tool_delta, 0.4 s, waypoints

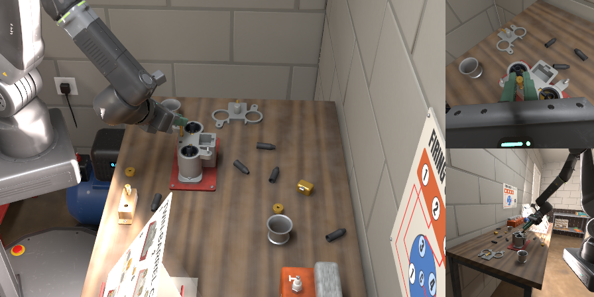R -105 891 1106, 56 63 54, 70 -1 -72, 11. Base. Camera 1028, 0 67 75, 100 0 0

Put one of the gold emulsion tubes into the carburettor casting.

R492500506500500500489 B500500500
